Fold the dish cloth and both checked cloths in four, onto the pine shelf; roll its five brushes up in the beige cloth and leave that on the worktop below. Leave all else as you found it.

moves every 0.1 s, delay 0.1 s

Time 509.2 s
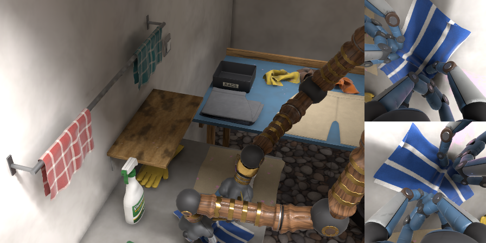C536 R536823536468593482436493577013t500502668i475500611m502535679r518500644e627738625 L517823519519592533564514424033t500515672i473500610m501463680r512500639e606753475

Rt500499501 Lt500484493m497506500
Rt500499501 Lm495506500
Rt500499502 Lm494506500
Rt500499502 Lt500498500m493506500
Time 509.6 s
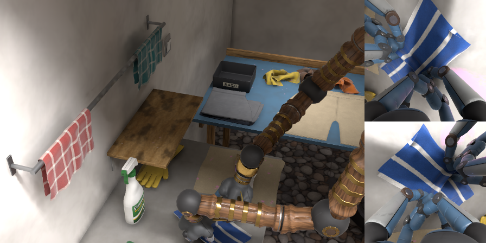C536 R536823536468593482436493577014t500501669i475500611m502535679r518500644e627738625 L517823519518592534564516424014t500499666i473500610m501465681r512500639e606753475

Rt500498502 Lm493506500
Rt500498502 Lt500500501m493506500
Lm493506500
Lt500500501
Lt500501501m494506500
Lt500501501m494506500
Lt500501501
Lm495506500
Lt500501501m495506500
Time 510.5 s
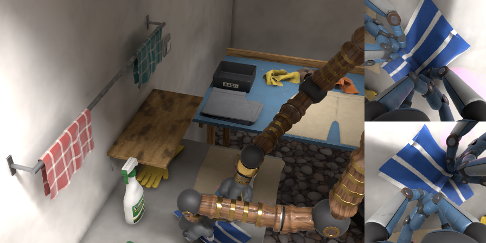C536 R536823536468593482436493577017t500498673i475500611m502535679r518500644e627738625 L517822520517592535563517425011t500498668i473500610m500468684r512500639e607753474

Lt500501502
R500502499 L503508499m495506500
R499502501 L502508500t500501502m495507499
R498502502 L502508501t500501502m495507499
R497502503 L501508501t500502502
R496502504m498502501 L501507501t500502502
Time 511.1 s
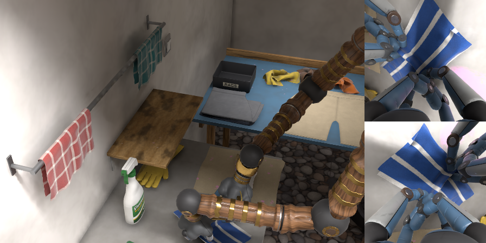C536 R536823536469593482436493577014t500498673i475500611m502532678r518500644e626738625 L516822520517592535563517425009t500500671i473500610m500472684r512500639e606753475

R496502505m498502501 L501507502
R497501504m499501501 L501507502m494503500
R498501503m499499501 L502506501m495503500
R499501502m499498501 Lm495503500
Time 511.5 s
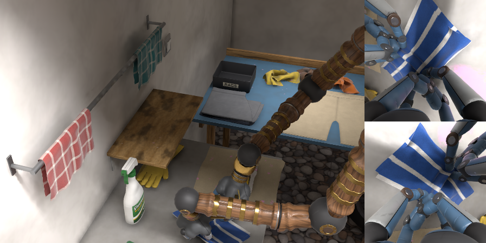C536 R534823538469593482436493576012t500498673i475500611m502530677r518500644e626738625 L515822521518592535563517424005t500502673i473500610m501477683r512500639e605753476

Rm499498501
Rm499498501 L503507499m495504499
Rm499497501 Lm495504499
Lm495505499
Rm499497500
Rm499497500 Lm495505499
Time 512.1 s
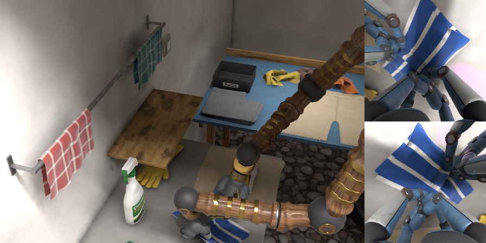C536 R534823539469593482436493577006t500498673i475500611m503524678r518500644e626737626 L514822522518592535563516424002t500502673i473500610m501480682r512500639e604753477

Rm499496500 Lm495505499
hold
Rm499496500
L504507498t500499500
Rm499496500 L504506498
R501501499m499496500 L504505498
R501500499m499496500 L504503498m495505498
R501499498 L504501498m495506498
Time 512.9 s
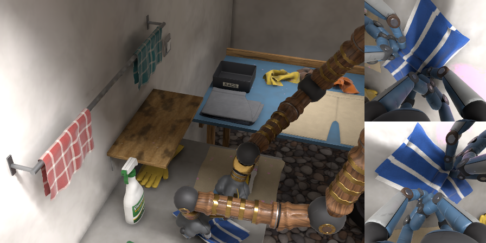C536 R534823539469593482436494577001t500498673i475500611m504519678r518500644e626737626 L515822522518592534564516424002t500502673i473500610m500481683r512500639e604753477

R501498498m499496499 L503499499
R502496499 L502496499
R502495500 L501494499499500499500m497504499
R501494500501500501500m500497499 L501492500499500499500
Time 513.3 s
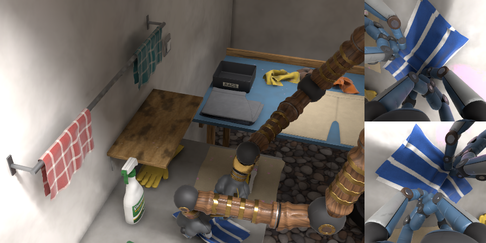C536 R534821539469593482436494577000t500498673i475500611m503517678r518500644e626738626 L515821522519592533564514424000t500502673i473500610m496484682r512500639e605753476

R501493499 L501492500499500499500
R501493499 L501492500499500499500
R501493500 L500492500
R501493500 L500492500499500499500
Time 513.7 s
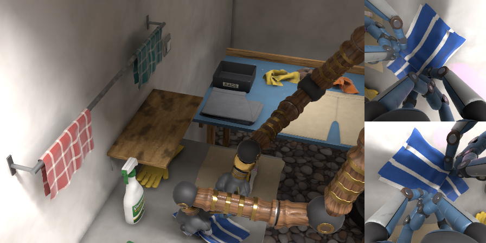C536 R534819538468593482436493576000t500497673i475500611m503517679r518500644e626737626 L515817522520593532564513424000t500502673i473500610m495485682r512500639e604753477

R501492500501499501500e495497503 L501492500
R501492500e495496504 L501492500499500499500
R501492500 L501493500
R501491499 L501493500
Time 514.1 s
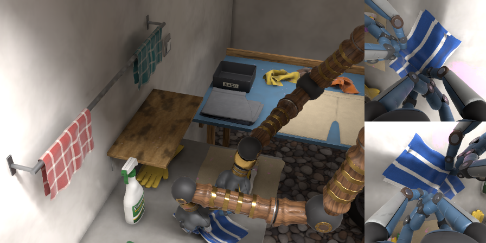C536 R534815539468593483435491576000t500497673i475500611m503517679r518500644e625736628 L515814522521593531564511424000t500502673i473500610m495485682r512500639e603752478

R501491499 L501493500499500500500
R501491500501500501500 L501493500
R501492500 L501494500499500499500
R501493500 L501495500
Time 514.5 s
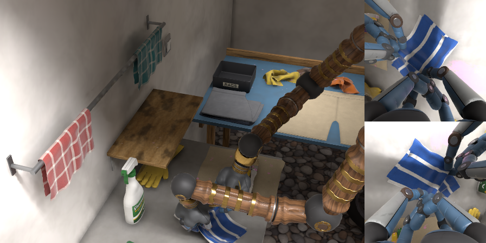C536 R534811539467593484435490576000t500497673i475500611m503517679r518500644e625736628 L515811522521593530564510424000t500502673i473500610m495485682r512500639e602752479

R501493500 L501496500
R501494500 L501496500
R501496500 L501497500
hold
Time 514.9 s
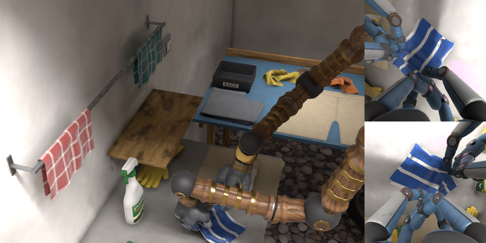C536 R534809539467593484435490576000t500497673i475500611m503517679r518500644e625735629 L515809522522593529564509424000t500502673i473500610m495485682r512500639e602752479

hold
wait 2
R501496499 L501495500
R501493499501500501500 L501492500
R502491500e496496503 L501490500500499500500
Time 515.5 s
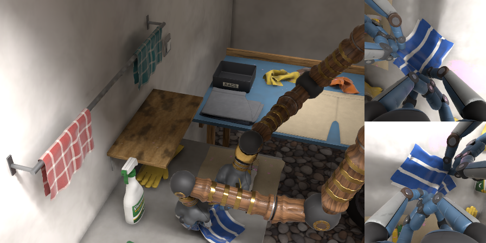C536 R534808539467593484435490576000t500497673i475500611m503517679r518500644e624735629 L515809522522593529564509424000t500502673i473500610m495485682r512500639e601752479

R502490500500499501500 L501489500501499501500
R501490500 L501489500
R501489500 L502488499
R501488500501499500500 L501487500501499500500
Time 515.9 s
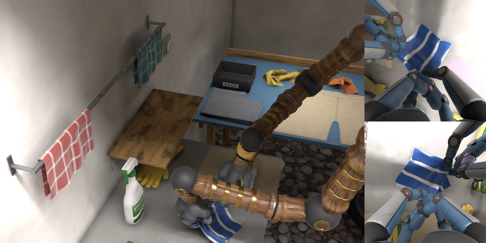C536 R534804539466593484435489575000t500497673i475500611m503517679r518500644e624734630 L515804522521593530565510425000t500502673i473500610m495485682r512500639e602752479

R501488500 L501487500
R501487500501500501500 L501486500501499501500
R501486500501500501500 L501485500
R502485500501499501500e494495504 L501484499501499501500
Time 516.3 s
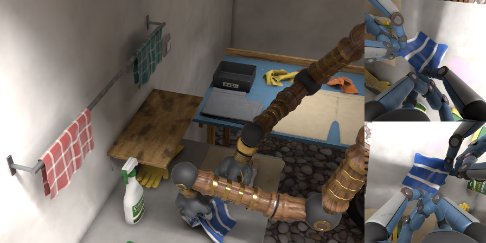C536 R534799539466593485434488574000t500497673i475500611m503517679r518500644e623733631 L515798522520593532566512426000t500502673i473500610m495485682r512500639e602752479

R502485500e493495505 L501484499
R501488501501499501500 L501487500e495500499
R501490500 L500489500501499500500e494499493
R501491500 L500490499e495499489
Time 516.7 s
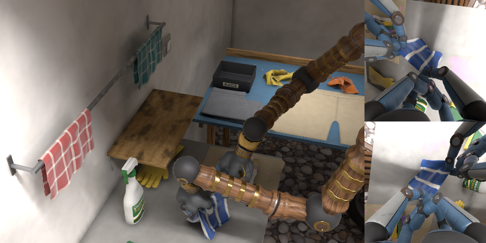C536 R534793539464592486434486573000t500497673i475500611m503517679r518500644e621732633 L515792522518593533566513426000t500502673i473500610m495485682r512500639e601752478

R501491500501499501500 L501491499501499501500e495500488
R501489501 L502489500501499501500e496500489
R501487501501498501500 L502487501502499501500e495500489
R501487502501498501500 L501487501502498501500e495500489
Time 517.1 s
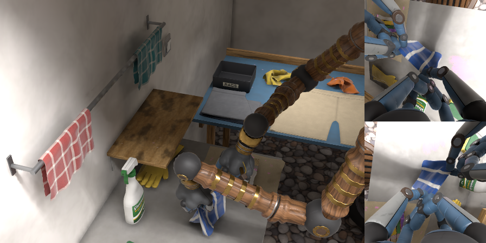C536 R534789539464592486433485573000t500497673i475500611m503517679r518500644e620730634 L515788522517593534568514428000t500502673i473500610m495485682r512500639e600752473

R501486502501498501500 L501486500501498501500e495499489
R501484502501498501500 L502484501501498501500e494499490
R500482503502498501500 L502482502502498501500e494499489
R500480505502498502500 L502480502502498501500e493499489
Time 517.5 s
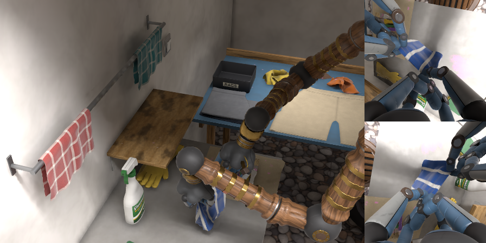C536 R534782540463592486431482570000t500497673i475500611m503517679r518500644e618728636 L515781523514592536569517430000t500502673i473500610m495485682r512500639e599752468

R500479505502497502500 L501479502502497502500e493498489
R500480505502497502500 L502480503502497502500e494498490
R499479506502497502500 L502479503502497501500e493498491
R499479507501497502500 L502479504503497501500e492498492
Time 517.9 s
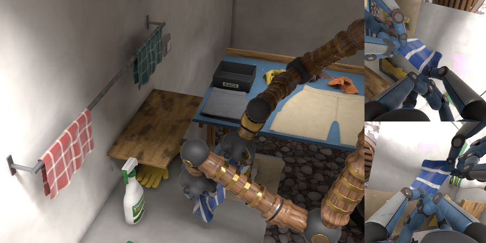C536 R533775542461591487429479567000t500497673i475500611m503517679r518500644e615724639 L515774524510592538572520433000t500502673i473500610m495485682r512500639e597752464

R499480507502497502500 L502480504503498502500
R499480507502497502500 L502480504502497503500
R498480507502496503500 L501479505503497503500
R498479508503496504500 L501479506503497503500
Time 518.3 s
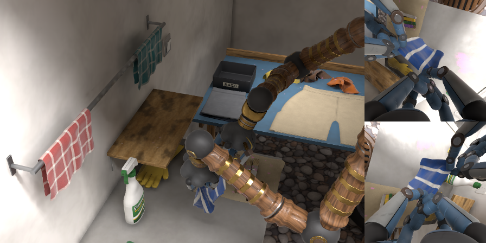C536 R532764545458590488426474562000t500497673i475500611m503517679r518500644e613720642 L515763526504591542574525438000t500502673i473500610m495485682r512500639e596752462

R498479509503497504500e493486510 L500479507503496504500
R497479509503497504500 L500479507503496504500
R496479510503496504500 L499480507503496504500
R495480511503496504500 L499480508503496504500
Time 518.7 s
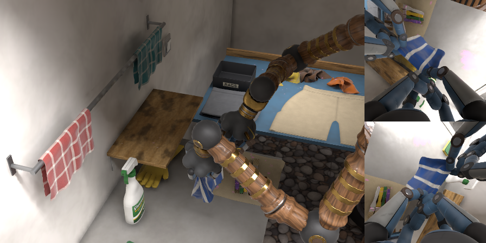C536 R530755550453588489425467557000t500497673i475500611m503517679r518500644e611715647 L515754529497589546576532443000t500502673i473500610m495485682r512500639e595751462

R495480511502496504500 L498480509503497504500
R495481511502496504500e498485512 L498481509503497504500
R495482512503497504500e497484512 L498481510503496504500
R495482512503497504500 L497483510502496504500
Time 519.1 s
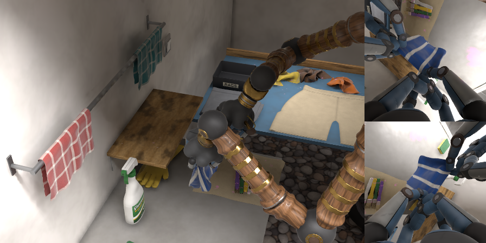C536 R528747555449585489423460551000t500497673i475500611m503517679r518500644e610709652 L513746533489586549577539449000t500502673i473500610m495485682r512500639e593751463

R494483512502497504500 L497484510502497504500
R494485512502496503500 L497485509503497504500
R494487511502496503500 L497487509503496504500
R494488511502497504500 L497488509503496504500
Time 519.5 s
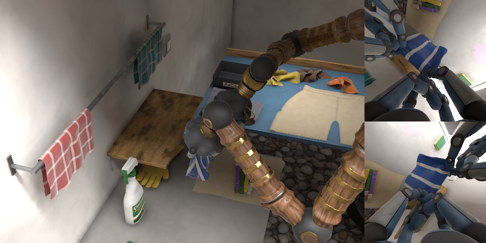C536 R524739560445583490423454545000t500497673i475500611m503517679r518500644e611704657 L511738538481584551577545455000t500502673i473500610m495485682r512500639e591750464

R494490511503497504500 L497490509503497504500
R494491511502497504500e504488511 L497491509502497504500
R493492511502497504500 L497492509502497504500
R493492511502496505500 L497492510502497504500
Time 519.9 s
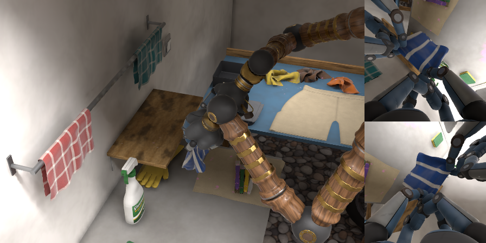C536 R521735565441580490424449539000t500497673i475500611m503517679r518500644e613699661 L509734542474581553577551460000t500502673i473500610m495485682r512500639e590750465

R493493511502496505500 L496493510502496504500
R493493511501497504500 L496494509502496505500
R493494511501497504500 L496494509502497505500
R493495510502497504500 L495494509502497504500
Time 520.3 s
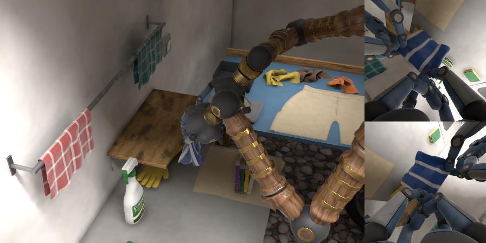C536 R517732571436576489425443534000t500497673i475500611m503517679r518500644e616696665 L506731547466577554575556466000t500502673i473500610m495485682r512500639e590750466

R493495509502497504500 L495495508502497504500
R492495509501498503500 L495496508502498504500
R493496509501498503500e505493506 L496497508502498503500
R493497508501498503500 L496497508501497503500
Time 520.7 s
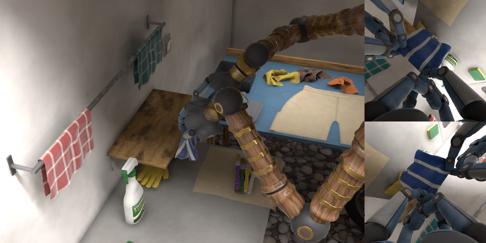C536 R513730576433573488427438529000t500497673i475500611m503517679r518500644e620694668 L503729552460574554573561470000t500502673i473500610m495485682r512500639e590750467

R494497508501498503500 L496497507501497503500
R494497508501498503500 L496497506502498503500
R495498507501498503500 L496498505501498503500
R495498505501498502500 L497499505501498503500
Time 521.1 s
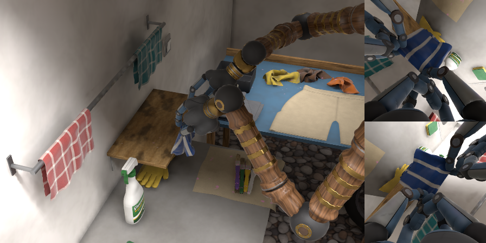C536 R510729579431571487429435526000t500497673i475500611m503517679r518500644e622692670 L501728555456572554572564474000t500502673i473500610m495485682r512500639e590750468

R497498503 L499499503
hold
R501499499500500501500
L501499498
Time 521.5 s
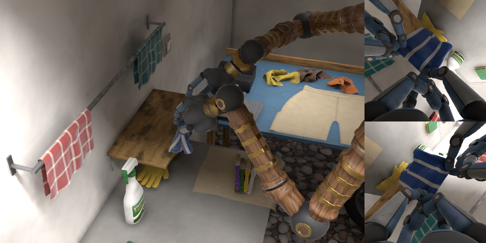C536 R508728582429569486430433524000t500497673i475500611m503517679r518500644e623692671 L500728557452570554571567476000t500502673i473500610m495485682r512500639e590750469

hold
hold
hold
hold
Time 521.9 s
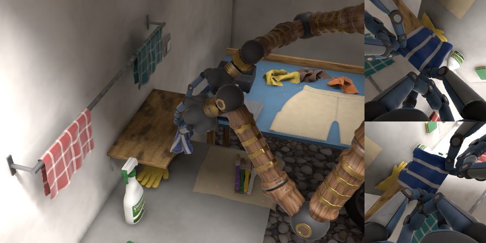C536 R508728582429569486430433524000t500497673i475500611m503517679r518500644e624692671 L500728557452570554571567476000t500502673i473500610m495485682r512500639e590750469

R501499497 L501499497
hold
hold
hold
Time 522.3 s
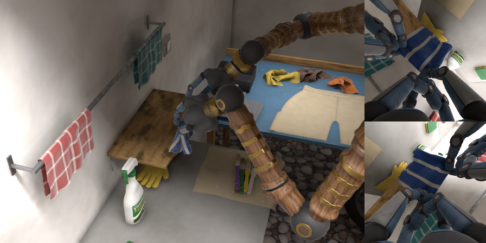C536 R508728581429569486430433524000t500497673i475500611m503517679r518500644e624692671 L500728557452570554571567476000t500502673i473500610m495485682r512500639e591750469

hold
hold
hold
hold
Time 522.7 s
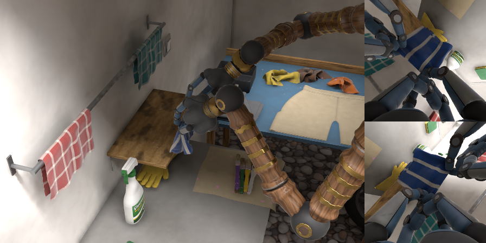C536 R508728581429569486430433524000t500497673i475500611m503517679r518500644e624692671 L500728557452570554571567476000t500502673i473500610m495485682r512500639e591750469

hold
R501500498
hold
hold
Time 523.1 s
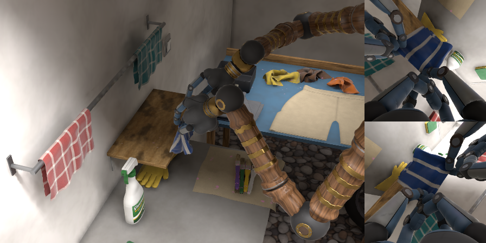C536 R508728581429569486430433524000t500497673i475500611m503517679r518500644e624692671 L500728557452570554571567476000t500502673i473500610m495485682r512500639e591750469

hold
hold
hold
hold
